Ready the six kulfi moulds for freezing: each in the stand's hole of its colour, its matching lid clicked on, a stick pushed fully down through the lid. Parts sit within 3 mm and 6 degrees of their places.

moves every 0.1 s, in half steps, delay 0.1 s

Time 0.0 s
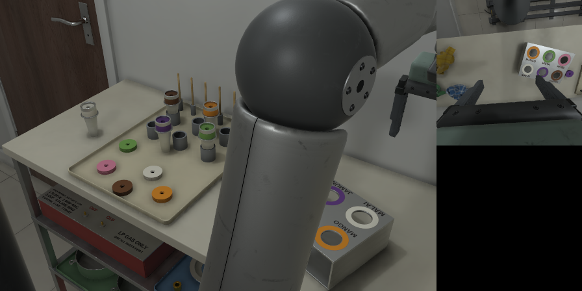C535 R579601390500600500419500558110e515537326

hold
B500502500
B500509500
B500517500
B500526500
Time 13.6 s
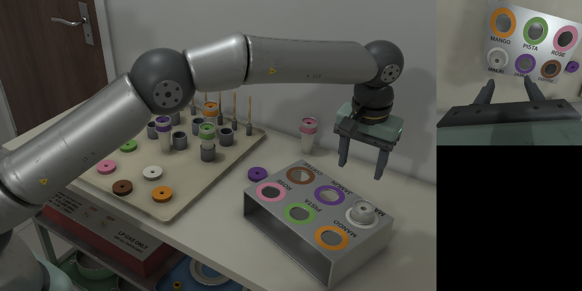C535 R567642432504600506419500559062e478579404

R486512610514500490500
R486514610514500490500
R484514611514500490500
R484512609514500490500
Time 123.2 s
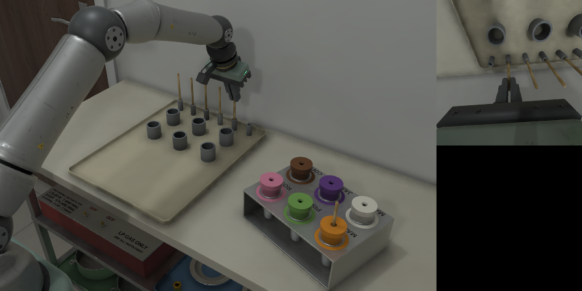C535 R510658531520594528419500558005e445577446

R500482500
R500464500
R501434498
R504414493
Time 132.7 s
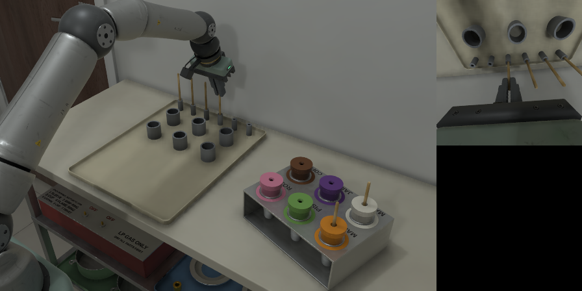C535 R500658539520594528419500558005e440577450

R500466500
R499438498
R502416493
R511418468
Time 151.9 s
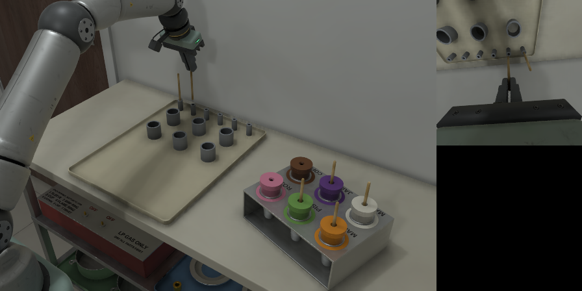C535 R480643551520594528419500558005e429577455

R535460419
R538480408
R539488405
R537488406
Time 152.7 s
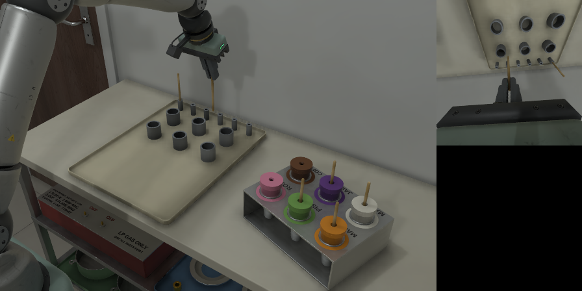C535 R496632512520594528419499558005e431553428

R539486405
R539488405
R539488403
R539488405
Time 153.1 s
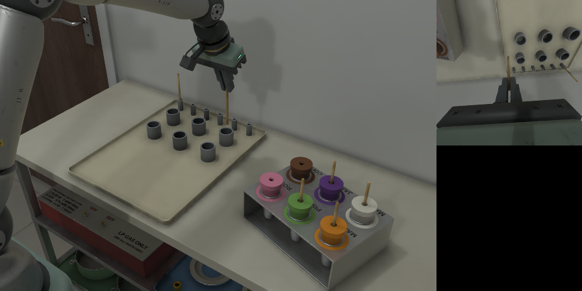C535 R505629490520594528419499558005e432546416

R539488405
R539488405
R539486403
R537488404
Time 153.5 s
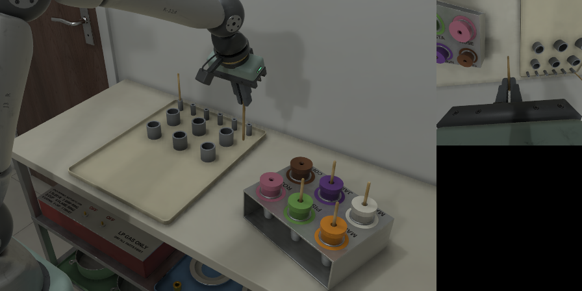C535 R514626469520594528419499558005e431543405

R539488405
R538490408
R534498417
R528504431498500499500
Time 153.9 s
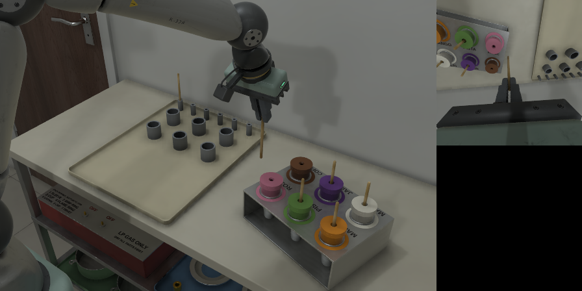C535 R523624448520594528419499558005e432541398

R518512455
R509514474
R505510490
hold
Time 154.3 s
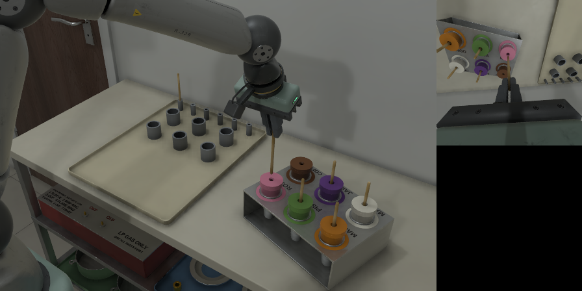C535 R526627439520594527419500558005e433541395

R500500500
hold
R500502500
R501512502
R499524502e505504511
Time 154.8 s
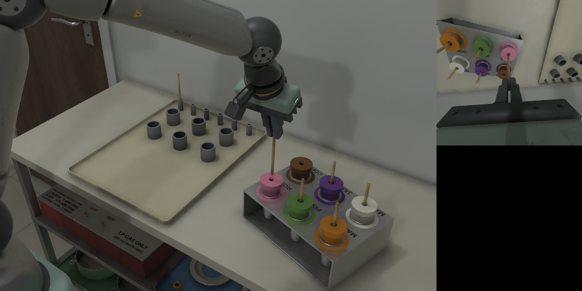C535 R526627439520594527419500558005e434541395

R499536502
R499546502
R502562499
R500572500
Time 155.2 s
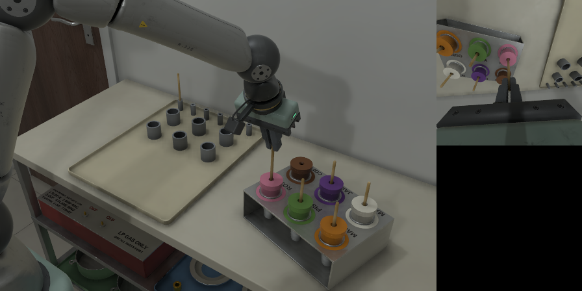C535 R526636439520594527419500558005e436542398

R500558500
R500534500
R500516500
R500506500
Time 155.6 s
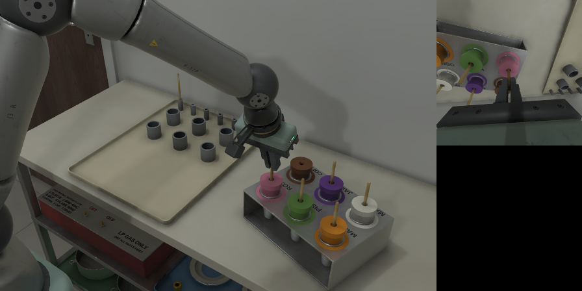C535 R526647439520594527419500558005e441545399

hold
hold
R500500500500500500521
R500496500
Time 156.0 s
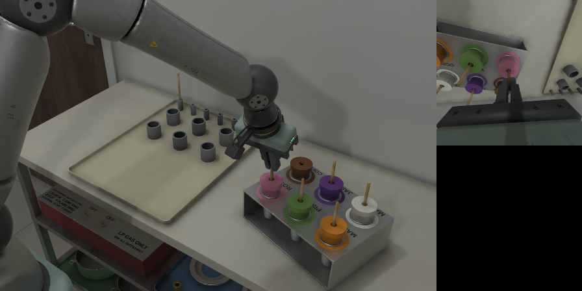C535 R526647439520594528419500558005e441545399

R500482500
R500464500
R500438500
R496420507
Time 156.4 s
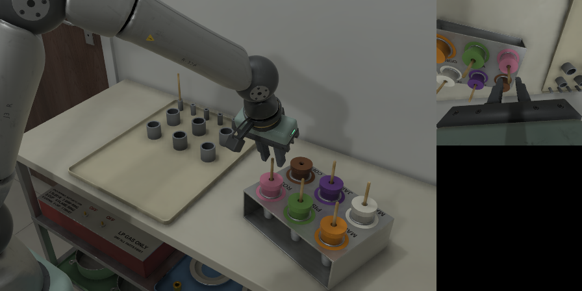C535 R526642439520594528419500558026e439544399

R483428534
R470452563
R464480583
R460502591
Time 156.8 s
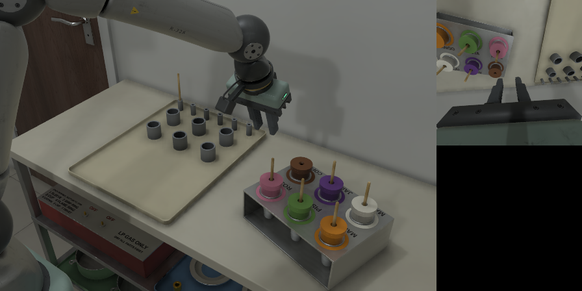C535 R522628449520594527419501558026e432541398

R456512594
R456514594
R456512592
R456512592
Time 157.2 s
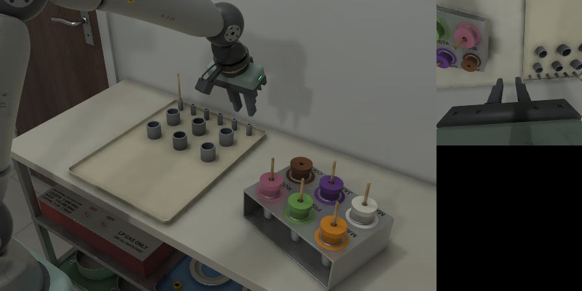C535 R512630470520594527419501558026e431542405

R458512591
R458512593
R456512594
R456512594
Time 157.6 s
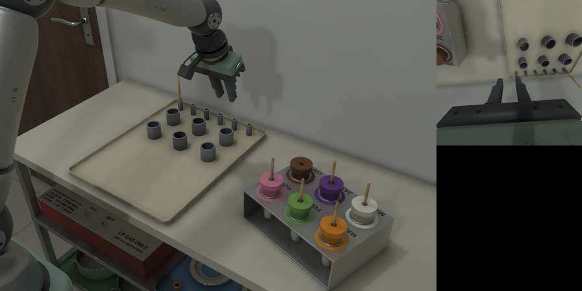C535 R502633491520594527419501558026e430545414

R458512591
R458512591
R456512592
R456512594
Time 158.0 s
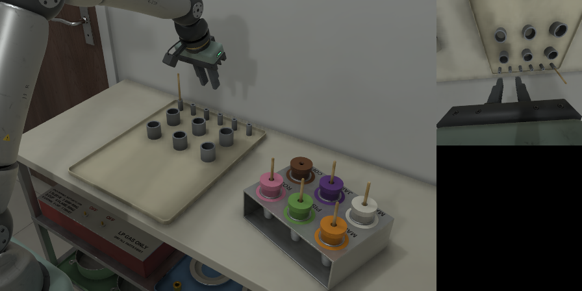C535 R492636511520594527419501558026e429550426

R456512594
R458512591502500501500
R458512591
R458512591
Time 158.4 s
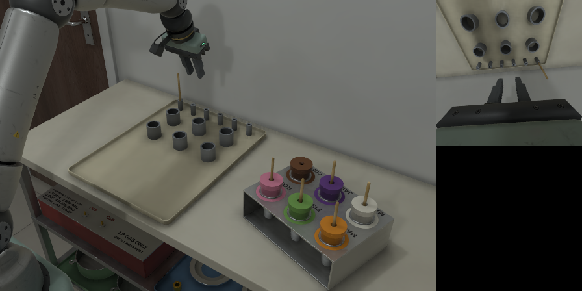C535 R483638532520594528419500559026e427559438

R456512594
R458514591
R465520579
R470524563
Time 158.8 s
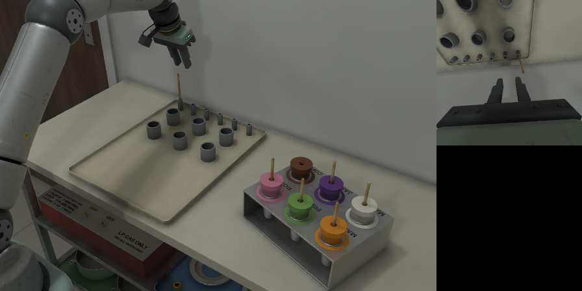C535 R473641552520594528419500559026e426572452

R483522540
R490518522
R496510507
hold
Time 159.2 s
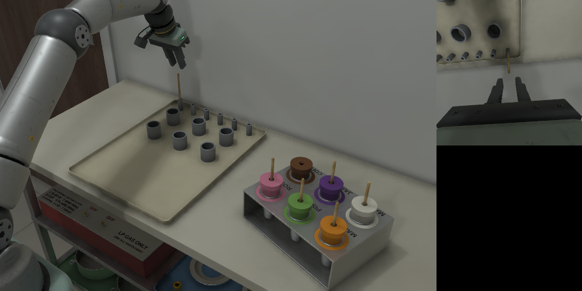C535 R469646560520594528419500559026e425582460

hold
hold
R500512500
R500524500
R500540500
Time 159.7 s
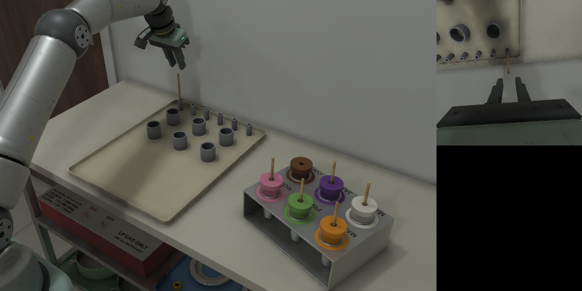C535 R469647560520594528419500558026e425582460

R500550500
R500544500
R500526500
R500512500
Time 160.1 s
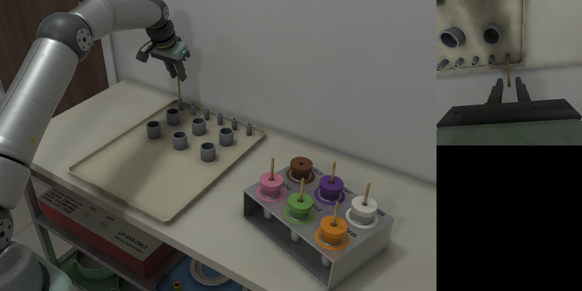C535 R469656560520594528419500558026e425584461

hold
hold
hold
R502500499500500500474
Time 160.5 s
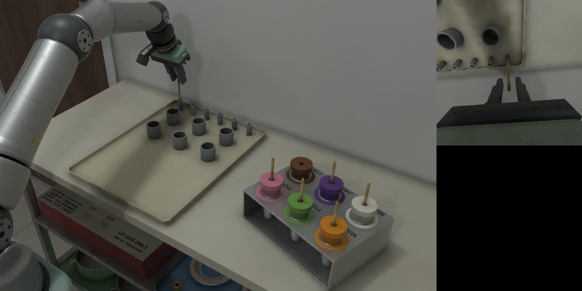C535 R469658560520594528419500558026e425585461

hold
hold
hold
R500490500
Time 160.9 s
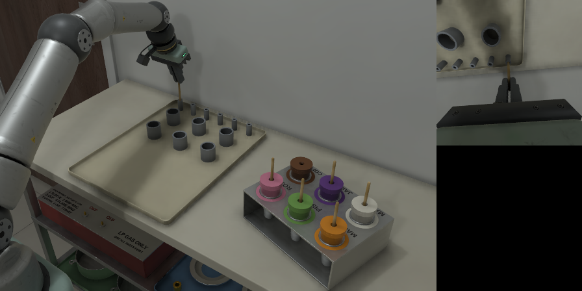C535 R469658560520594528419500558005e425585461

R500474500
R500446500
R499418498
R511410482
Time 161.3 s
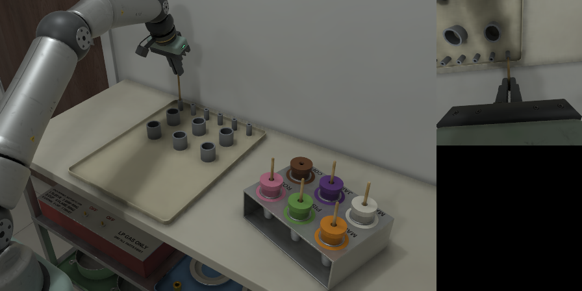C535 R469649560520594528419500558005e425583460

R530426454
R548450430
R559472416
R562486411
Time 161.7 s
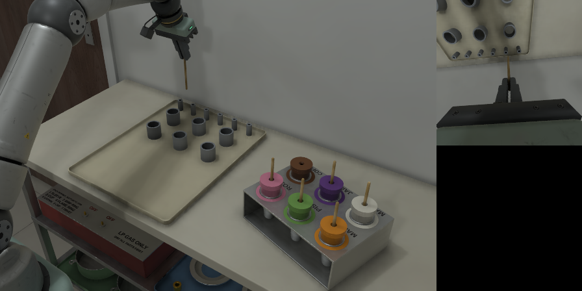C535 R477635549520594529419499558005e427572452

R561490409
R559488410
R562490411e511462451
R562490411e511468453
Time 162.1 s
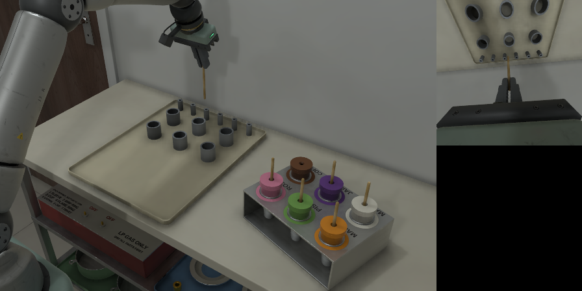C535 R491632529520594529419499558005e431560439

R562488411
R563488409
R561490409
R562490411
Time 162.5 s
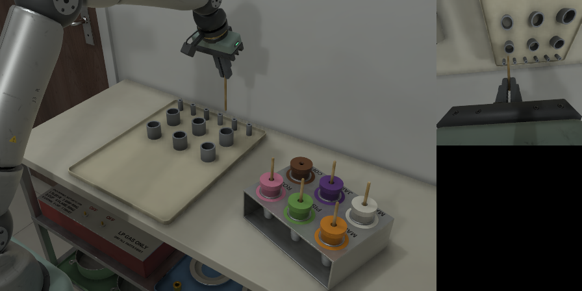C535 R505630508520594528419499558005e434554428

R562488411
R562488411
R561490409
R562490411
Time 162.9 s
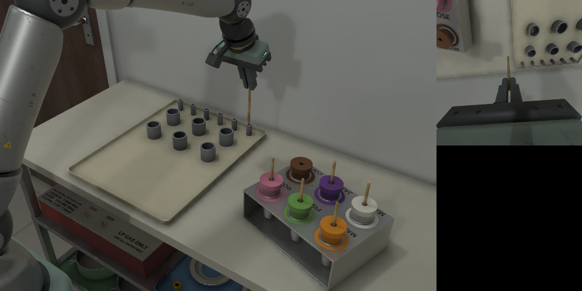C535 R519627488520594528419499558005e439550418

R562488411
R562488411
R563488409
R558494414
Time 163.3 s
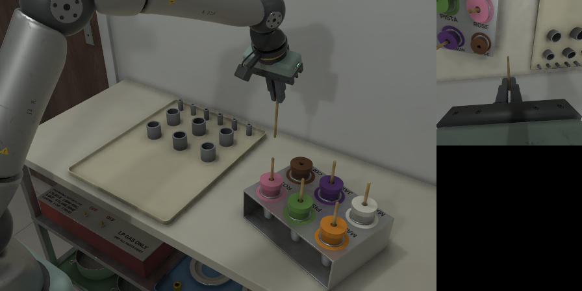C535 R533625468520594528419499558005e444549410

R551502425
R540508445
R524514466
R510514485499500498500
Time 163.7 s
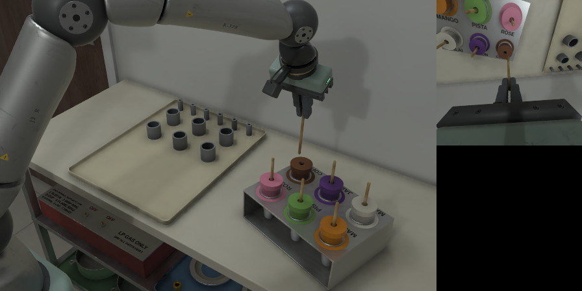C535 R544625454520594528419499558005e449551405

R503508495
hold
hold
R500510500
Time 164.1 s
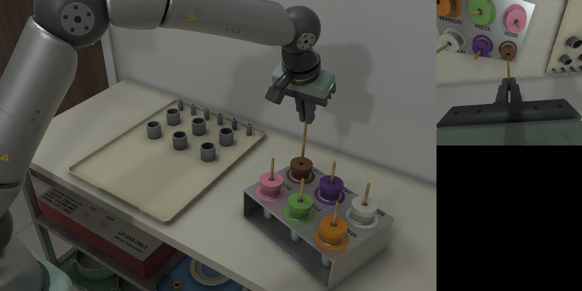C535 R544627452520594528419500558005e450551404

R500524500
R500538500
R498548501
R498562501
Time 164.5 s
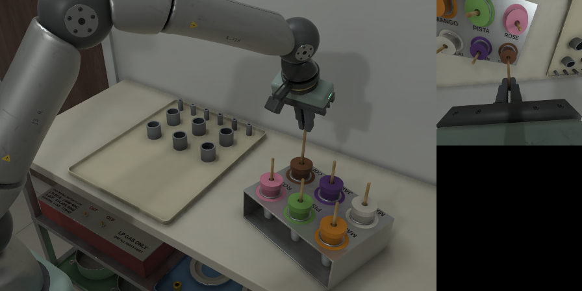C535 R544633452520594528419500558005e451552404

R500570500
R502558499
R500536500
R500516500
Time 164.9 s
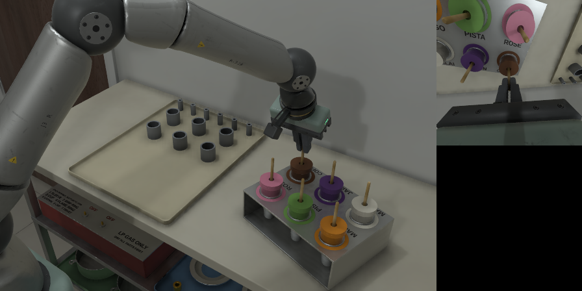C535 R544646452520594528419500558005e455555406

hold
hold
R500502500500500500536
R500498500
R500484500
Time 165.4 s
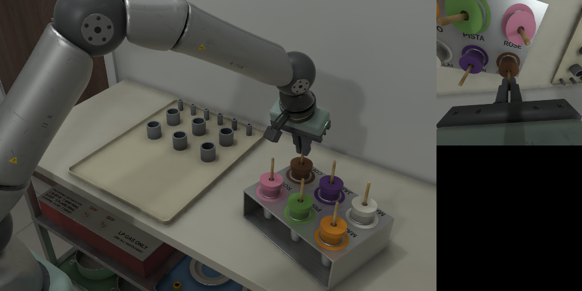C535 R544647452520594528419500558006e455555406

R500466500
R500440500
R499418498
R490408488
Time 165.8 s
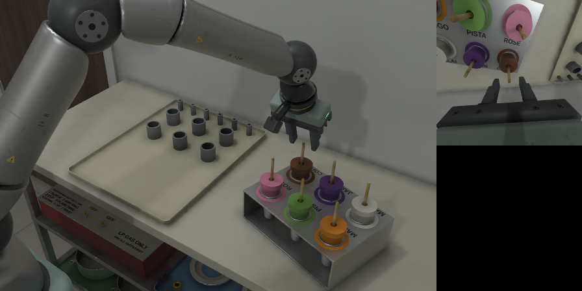C535 R544640453520594528419500558041e453554405

R483412478
R476428467
R475448464
R479468471
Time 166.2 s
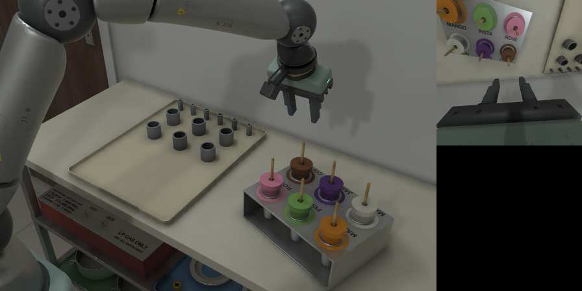C535 R541621448520594528419500558041e446548401

R487482483
R494492493
hold
hold
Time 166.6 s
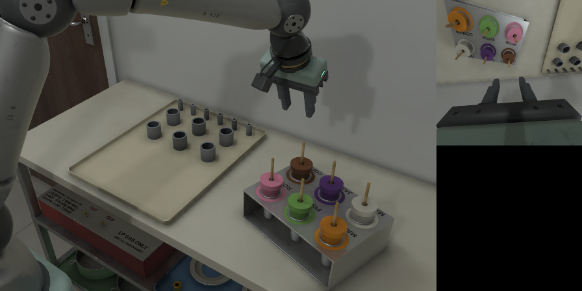C535 R537616443520594528419500558041e441545398

hold
hold
hold
hold
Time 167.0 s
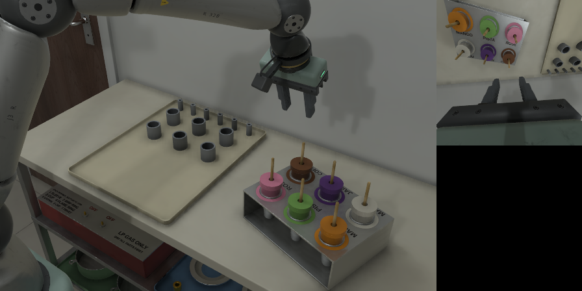C535 R538616443520594528419500558041e441545398

hold
hold
hold
hold
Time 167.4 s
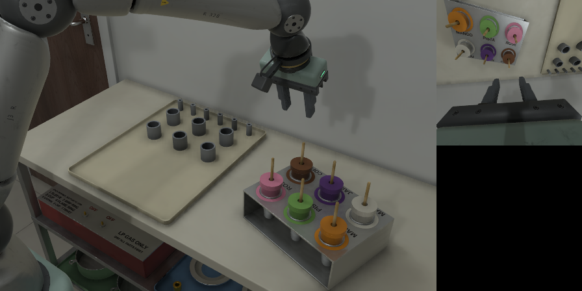C535 R538616443520594528419500558041e441545398

done
